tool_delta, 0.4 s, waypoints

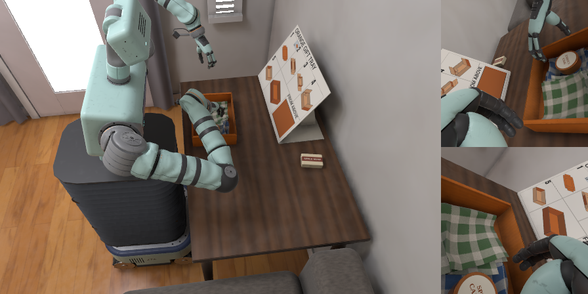R -41 970 878, 0 100 0, 69 0 72, 76, tips 13 -5 104, 18 83 105, 3 84 106. L -69 886 1119, 0 100 0, -73 0 68, 32, tips 12 -17 105, 18 -62 106, 3 -61 106. Base. Camera 1063, -1 79 61, 100 1 0

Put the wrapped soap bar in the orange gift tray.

R357528486496480466501t500499500m500499500 L500500500500500500501t500500500i500500500m500500500
